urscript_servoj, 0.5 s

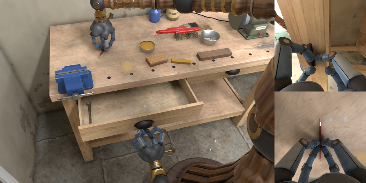R joints 24 69 -78 47 64 -84 -120, 885 -271 178, 2 -5 -100, -79 61 -4, 14, tips 0 -17 179, 15 0 179, 1 17 179, -16 0 179. L joints -66 -21 20 70 5 52 43, 465 -17 5, 70 -68 21, -33 -57 -75, 4, tips 0 -10 164, 34 0 132, 0 -34 132, -34 0 132. Torso joints 416. Camera 208 533 969, 32 -58 -75, -86 -51 2
servoj([0.4161, 1.2102, -1.3694, 0.8130, 1.1194, -1.4612, -2.0927]) # right
rq_move(236) # right
set_thumb([0.000, -0.017, 0.179]) # right
set_index([0.015, 0.000, 0.179]) # right
set_middle([0.001, 0.017, 0.179]) # right
set_ring([-0.016, 0.000, 0.179]) # right
servoj([-1.1575, -0.3722, 0.3546, 1.2194, 0.0948, 0.9152, 0.7498]) # left
rq_move(249) # left
set_thumb([0.000, -0.010, 0.164]) # left
set_index([0.034, 0.000, 0.132]) # left
set_middle([0.000, -0.034, 0.132]) # left
set_ring([-0.034, 0.000, 0.132]) # left
set_torso([0.416])

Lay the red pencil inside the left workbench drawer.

servoj([0.4139, 1.2090, -1.3709, 0.8072, 1.1180, -1.4591, -2.0945]) # right
rq_move(255) # right
set_thumb([0.000, -0.010, 0.178]) # right
set_index([0.008, 0.000, 0.178]) # right
set_middle([0.000, 0.009, 0.178]) # right
set_ring([-0.010, 0.000, 0.178]) # right
servoj([-1.1577, -0.3722, 0.3550, 1.2199, 0.0945, 0.9143, 0.7502]) # left
rq_move(248) # left
set_thumb([0.000, -0.009, 0.165]) # left
set_middle([0.000, -0.034, 0.133]) # left
